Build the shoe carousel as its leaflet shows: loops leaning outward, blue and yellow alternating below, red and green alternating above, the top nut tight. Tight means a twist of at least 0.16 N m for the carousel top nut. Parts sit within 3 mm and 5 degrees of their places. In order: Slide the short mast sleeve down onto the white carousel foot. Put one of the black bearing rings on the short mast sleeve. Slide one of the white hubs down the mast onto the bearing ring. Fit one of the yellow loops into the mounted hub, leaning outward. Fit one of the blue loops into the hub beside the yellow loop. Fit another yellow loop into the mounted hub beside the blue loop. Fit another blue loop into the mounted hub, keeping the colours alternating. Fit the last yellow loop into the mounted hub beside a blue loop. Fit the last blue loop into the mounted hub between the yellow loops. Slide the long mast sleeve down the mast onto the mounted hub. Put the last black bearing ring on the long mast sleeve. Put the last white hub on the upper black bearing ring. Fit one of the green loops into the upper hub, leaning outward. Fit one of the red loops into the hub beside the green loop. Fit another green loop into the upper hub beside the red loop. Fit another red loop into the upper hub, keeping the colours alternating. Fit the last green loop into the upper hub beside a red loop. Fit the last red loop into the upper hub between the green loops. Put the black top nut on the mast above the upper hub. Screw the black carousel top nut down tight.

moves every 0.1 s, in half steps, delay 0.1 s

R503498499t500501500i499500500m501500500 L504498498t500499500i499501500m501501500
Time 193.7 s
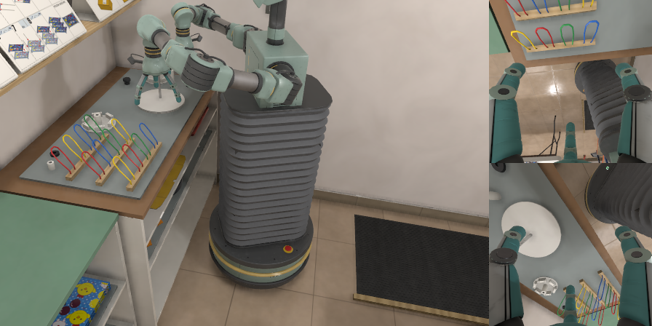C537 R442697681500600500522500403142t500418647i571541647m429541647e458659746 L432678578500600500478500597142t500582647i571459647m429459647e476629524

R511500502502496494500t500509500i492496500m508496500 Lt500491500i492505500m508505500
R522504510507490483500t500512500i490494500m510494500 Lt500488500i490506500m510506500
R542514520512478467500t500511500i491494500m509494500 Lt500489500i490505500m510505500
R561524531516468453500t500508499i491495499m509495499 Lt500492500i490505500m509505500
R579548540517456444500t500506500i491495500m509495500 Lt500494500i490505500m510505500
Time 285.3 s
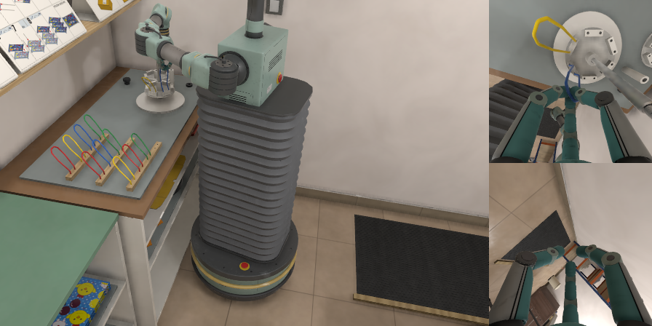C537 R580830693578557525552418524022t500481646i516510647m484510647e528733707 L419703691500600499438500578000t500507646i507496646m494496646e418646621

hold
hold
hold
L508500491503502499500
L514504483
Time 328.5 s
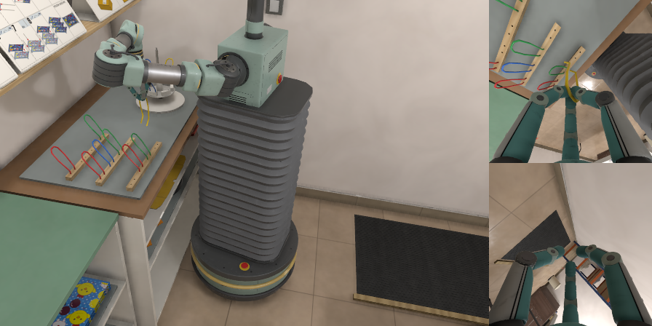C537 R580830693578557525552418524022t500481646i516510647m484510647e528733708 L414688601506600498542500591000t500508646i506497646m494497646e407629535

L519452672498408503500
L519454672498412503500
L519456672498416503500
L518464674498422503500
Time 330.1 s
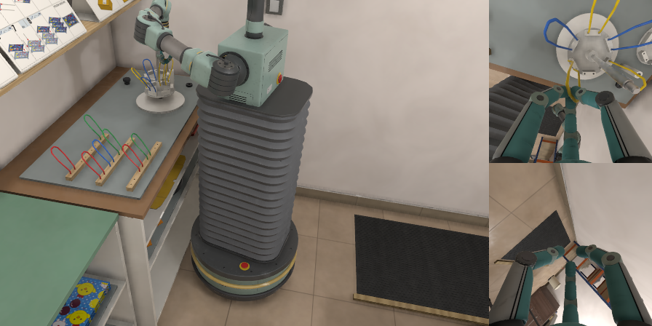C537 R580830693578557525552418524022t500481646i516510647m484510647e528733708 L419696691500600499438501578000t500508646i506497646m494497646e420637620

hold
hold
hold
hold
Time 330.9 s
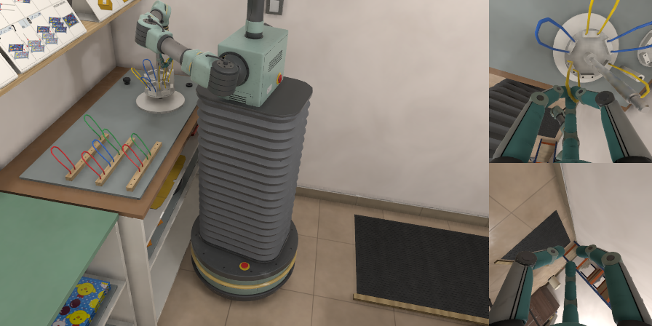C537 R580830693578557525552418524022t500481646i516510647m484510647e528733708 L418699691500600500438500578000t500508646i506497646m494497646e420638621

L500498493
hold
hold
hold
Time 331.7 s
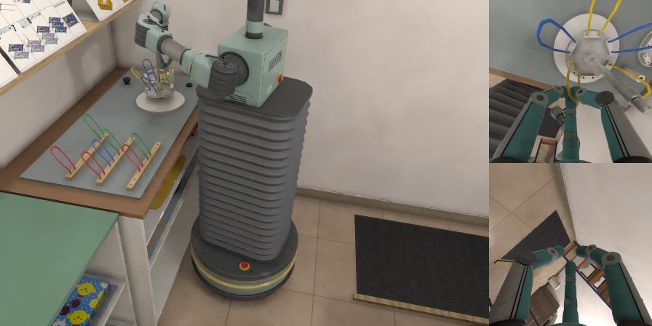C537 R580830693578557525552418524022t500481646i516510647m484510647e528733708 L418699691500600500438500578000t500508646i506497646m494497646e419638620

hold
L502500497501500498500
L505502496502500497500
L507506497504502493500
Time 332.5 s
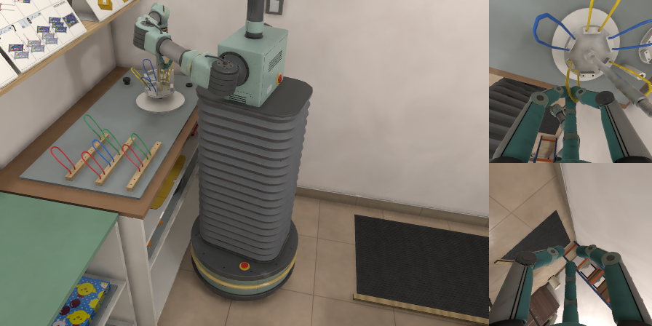C537 R580830693578557525552418524022t500481646i516510647m484510647e528733708 L419701691503600503438500579000t500508646i506497646m494497646e418641619

L506510499
L504508498
hold
hold
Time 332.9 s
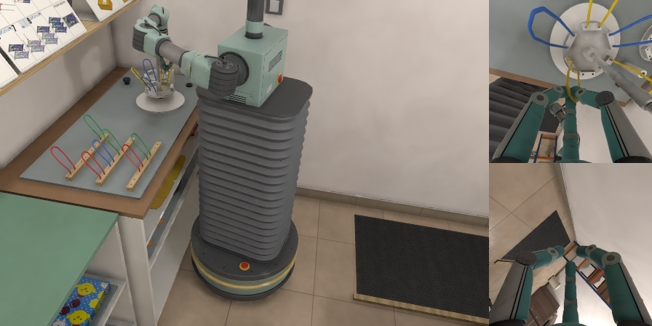C537 R580830693578557525552418524022t500481646i516510647m484510647e528733708 L420702691505600504439500579000t500508646i506497646m494497646e417642618

hold
hold
L505502489500502500500
L510506480
L518510469
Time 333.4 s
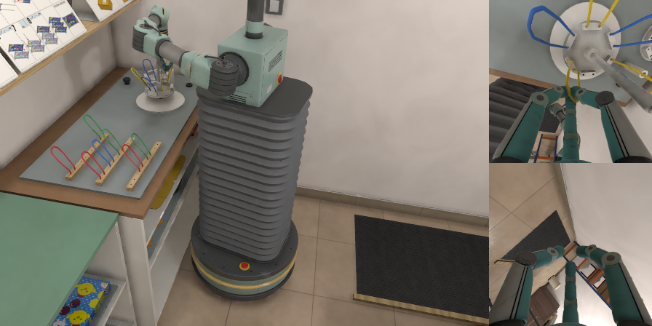C537 R580830693578557525552418524022t500481646i516510647m484510647e528733708 L420703690505600504440500580000t500508646i506497646m494497646e417642617

L526510457
L532514451
L530518450
L527522458
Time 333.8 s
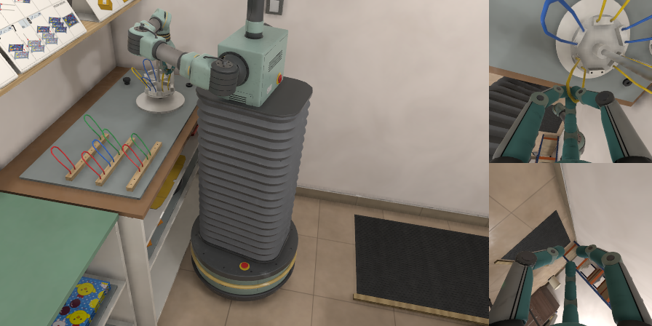C537 R580830693578557525552418524022t500481646i516510647m484510647e528733708 L424705685505600504440500580000t500508646i506497646m494497646e414643613

L521526468501500498500
L514526478
L505526484500504500500
L488518482500518500500
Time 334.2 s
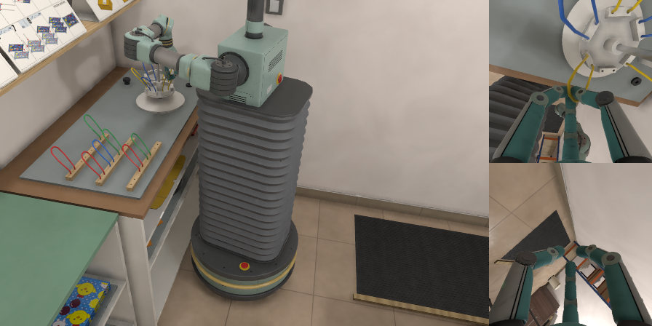C537 R580830693578557525552418524022t500481646i516510647m484510647e528733708 L426709681505600504440500580000t500508646i506497646m494497646e411646609

L466510475500540500500
L438502467500566500500
L416498464500590500500
L398496469500604500500
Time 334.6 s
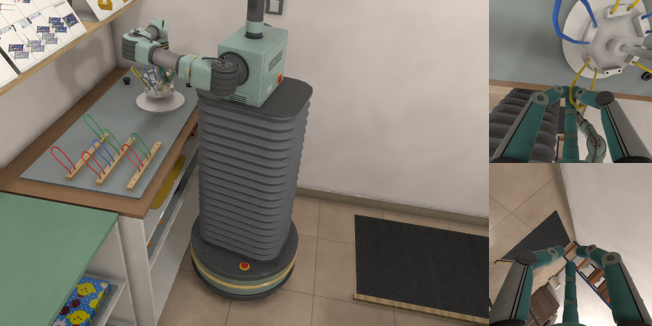C537 R580830693578557525552418524022t500481646i516510647m484510647e528733708 L421711677506600503458500591000t500508646i506498646m494497646e409647606

L391496481500612500500
L388496499500612500500
L391496513500612500500
L401496524502604501500
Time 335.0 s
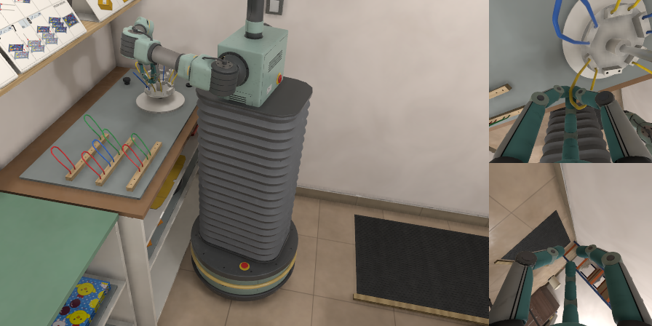C537 R580830693578557525552418524022t500481646i516510647m484510647e528733708 L404712675507600499514500599000t500508646i506498646m494497646e409643606

L420496527502590501500
L467496510502540501500
L515496488502488501500
L534496477502466501500
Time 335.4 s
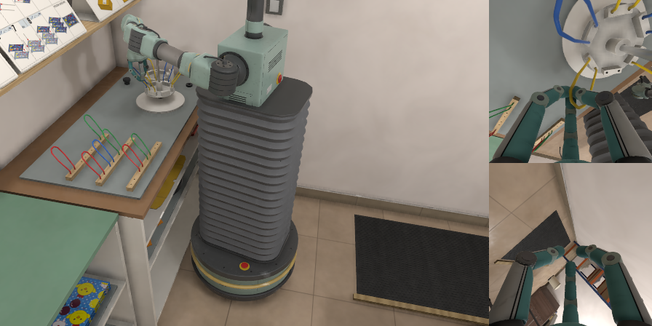C537 R580830693578557525552418524022t500481646i516510647m484510647e529733708 L394712678507600496550500587000t500508646i506498646m494497646e414644614

L529496478502470501500
hold
hold
hold
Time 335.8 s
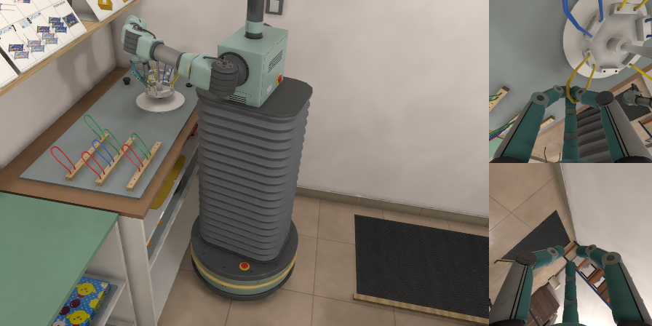C537 R580830693578557525552418524022t500481646i516510647m484510647e528733708 L397711676506600498538499592000t500508646i506497647m494497646e411643610

hold
hold
hold
Lt500497499i496502498m504502498
Lt500500499i499500498m501500499
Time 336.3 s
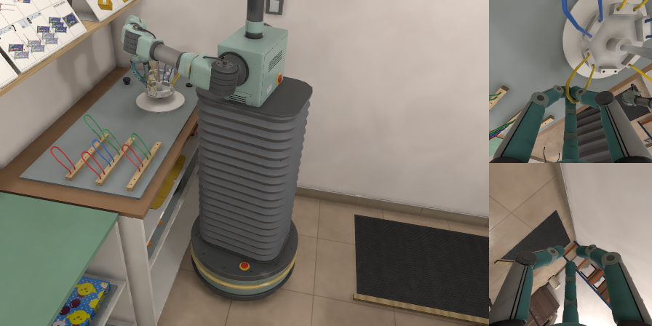C537 R580830693578557525552418524022t500481646i516510647m484510647e528733708 L397711676507600498538499592000t500508646i506497647m494497646e411643609

Lt500506500i505496499m495496500
Lt500511500i510494500m490494500
Lt500510501i510494501m490494501
hold
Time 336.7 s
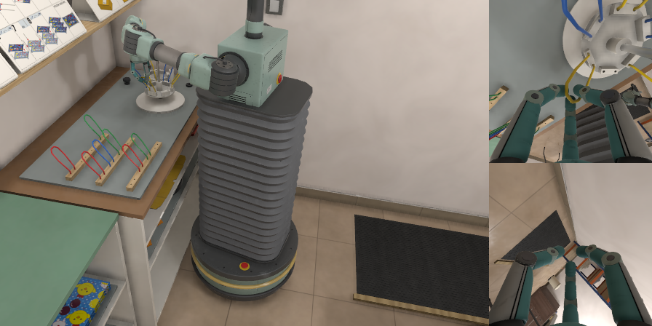C537 R580830693578557525552418524022t500481646i516510647m484510647e528733708 L397711676507600498538500592014t500516646i512493646m488493646e411643609

hold
Lt500501500
L502494497
L501476496
L499452490500502500500
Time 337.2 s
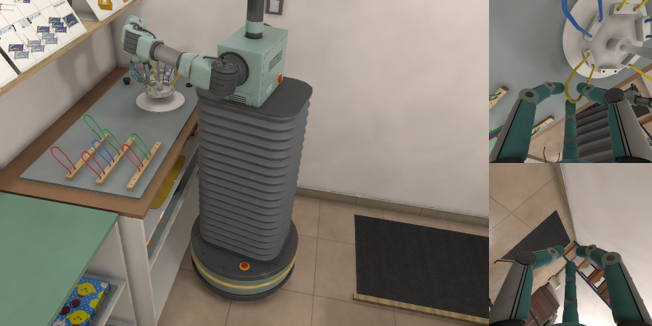C537 R580830693578557525552418524022t500481646i516510647m484510647e528733708 L397711676507600498538500592024t500520647i517490647m483490647e411643609

L490434467500510500500
L481428437499520502500e480458444
L471444398501534503500e463462404
L463462363503546502500
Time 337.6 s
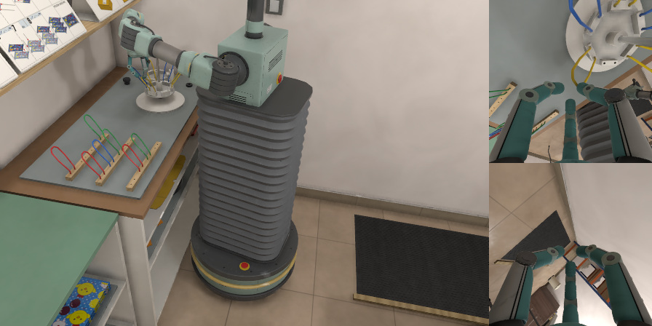C537 R580830693578557525552418524022t500481646i516510647m484510647e529733708 L396702671506600497543500590024t500520647i517490647m483490647e410637606

L459484339503556502500
L457498328502560501500
L458508327502564501500
L461512326502564501500
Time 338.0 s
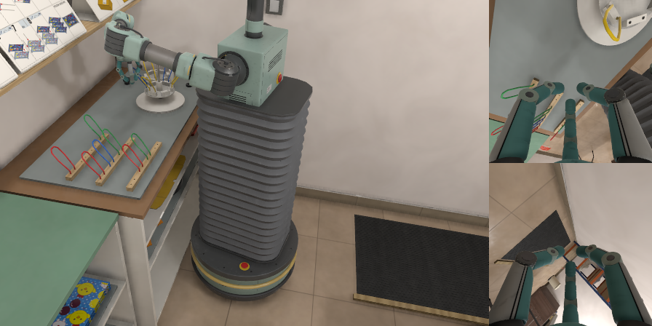C537 R580830693578557525552418524022t500481646i516510647m484510647e529733707 L389700648504600498567499574024t500520647i517490647m483490647e403633584

L461512326502562501500
L462510324502560501500
L462510324502560501500
L462510324502558501500
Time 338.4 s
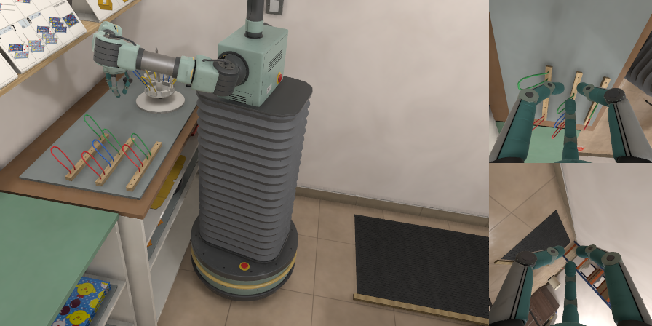C537 R580830693578557525552418524022t500481646i516510647m484510647e529733707 L381702618502600498589499545024t500520647i517490647m483490647e402632553

L462512324502560501500
L462514324502560501500
L461522329502564501500
L460528335502566501500
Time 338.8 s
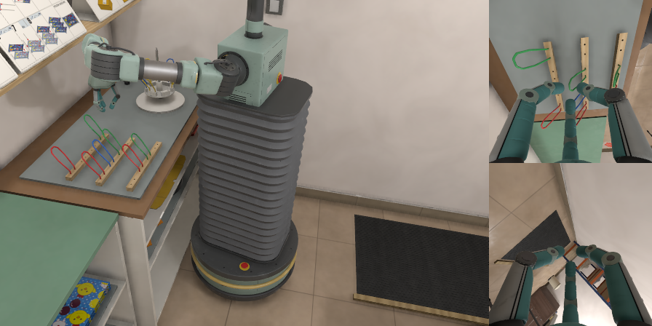C537 R580830693578557525552418524022t500481646i516510647m484510647e529733707 L375705592501600499599499515024t500520647i517490647m483490647e408633531

L463534356502562501500
L470538382500552500500
L479546422500536500500
L490550457
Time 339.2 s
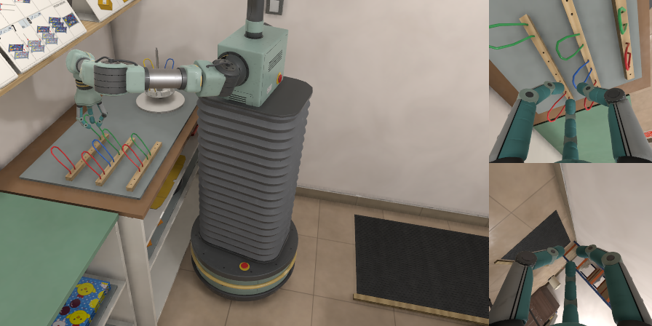C537 R580830693578557525552418524022t500481646i516510647m484510647e529733707 L369711572501600500599499485024t500520647i517490647m483490647e413637519

L498540482
L500524493499504502500
hold
L503500499
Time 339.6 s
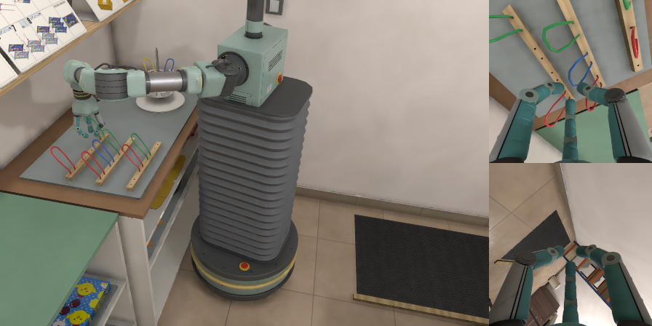C537 R580830693578557525552418524022t500481646i516510647m484510647e529733707 L368716569501600500598499481024t500520647i517490647m483490647e413639518

hold
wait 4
L504496505
hold
L504496505
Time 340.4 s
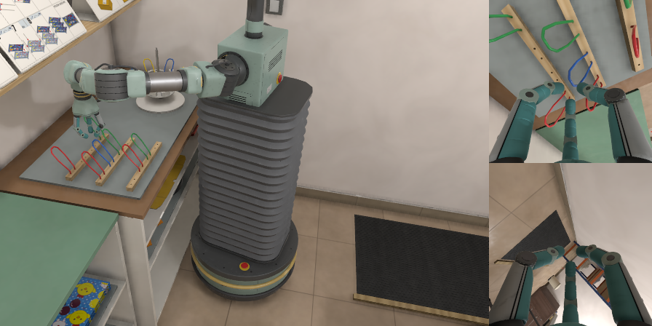C537 R580830693578557525552418524022t500481646i516510647m484510647e529733707 L369716569500600500598500481024t500520647i517490647m483490647e413639518

hold
hold
hold
L502516501
L502534501
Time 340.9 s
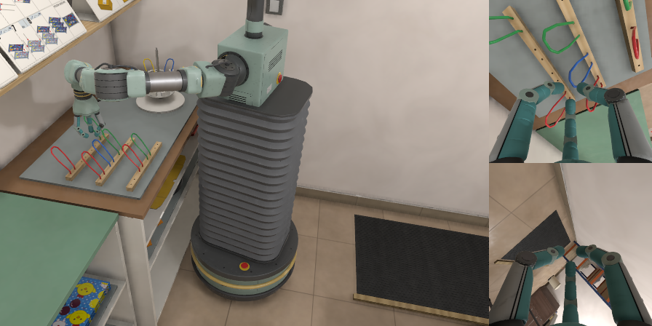C537 R580830693578557525552418524022t500481646i516510647m484510647e529733707 L369716570500600500598500481024t500520647i517490647m483490647e413639518

L502548501
L503548499
L503534499
hold
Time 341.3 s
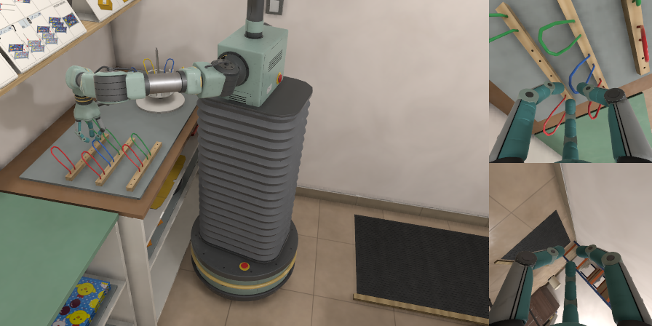C537 R580830693578557525552418524022t500481646i516510647m484510647e529733707 L369722570500600500598500481024t500520647i517490647m483490647e412642519

L502506501
hold
hold
hold
